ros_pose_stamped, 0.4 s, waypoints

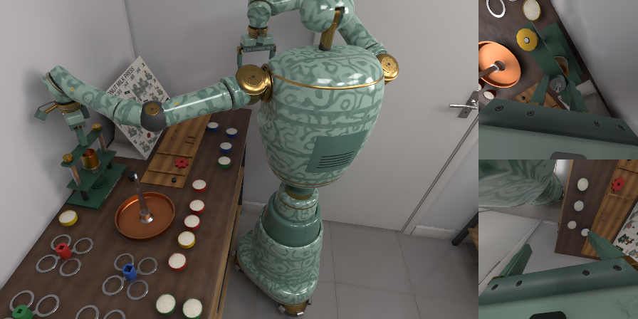R 236 158 374, 0 -1 -100, 0 100 -1, 110. L 134 794 228, -1 -1 -100, 95 31 -1, 36. Base. Camera -792 538 892, 71 -23 -67, -28 -96 4
right_pose: {position: {x: 0.2363, y: 0.1583, z: 0.3740}, orientation: {x: 0.000, y: -1.000, z: 0.007, w: 0.001}}
right_gripper: {position: 0.1100}
left_pose: {position: {x: 0.1339, y: 0.7942, z: 0.2277}, orientation: {x: -0.587, y: -0.809, z: 0.005, w: 0.001}}
left_gripper: {position: 0.0358}
base: {forward: 0.0000, left: 0.0000, turn_left: 0.000}

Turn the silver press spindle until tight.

right_pose: {position: {x: 0.2362, y: 0.1584, z: 0.3740}, orientation: {x: 0.000, y: -1.000, z: 0.007, w: 0.001}}
left_pose: {position: {x: 0.1331, y: 0.7945, z: 0.2276}, orientation: {x: -0.337, y: -0.941, z: 0.005, w: -0.002}}
base: {forward: -0.0001, left: 0.0001, turn_left: 0.000}
